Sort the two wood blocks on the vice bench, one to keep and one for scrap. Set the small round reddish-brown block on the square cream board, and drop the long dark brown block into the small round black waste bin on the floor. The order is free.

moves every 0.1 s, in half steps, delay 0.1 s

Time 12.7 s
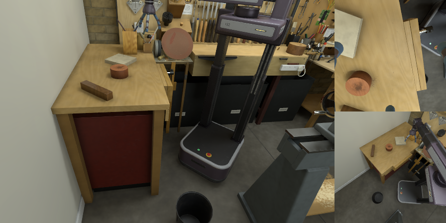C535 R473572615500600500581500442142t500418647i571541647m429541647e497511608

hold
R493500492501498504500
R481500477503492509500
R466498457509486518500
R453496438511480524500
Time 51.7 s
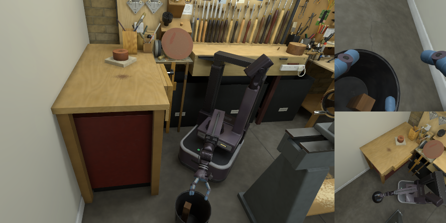C535 R562764418471551419405490528100t500441647i550529646m450529647e590731491

R500440500e500446500
R500446500e499446498
R500458500e499452496
hold
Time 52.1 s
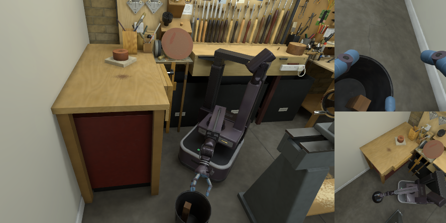C535 R562754418471552420405490528100t500441647i550529646m450529647e590721490

hold
hold
hold
hold
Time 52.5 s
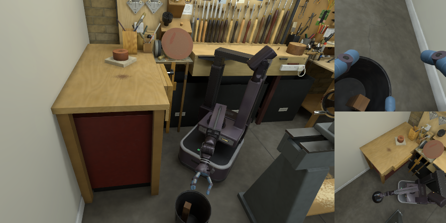C535 R562752418471552420405490528100t500441647i550529646m450529647e590720490

hold
hold
hold
hold
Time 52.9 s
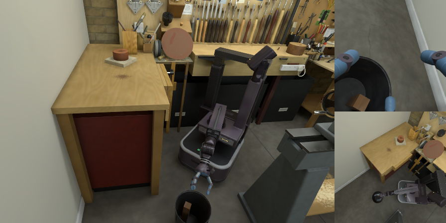C535 R562752418471552420405490528100t500441647i550529646m450529647e590720490

hold
hold
hold
hold
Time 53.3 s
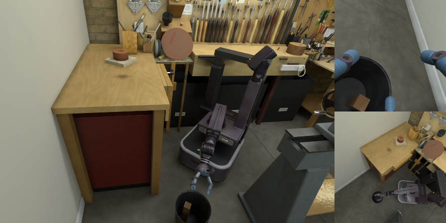C535 R562752418471552420405490528100t500441647i550529646m450529647e590720490

done
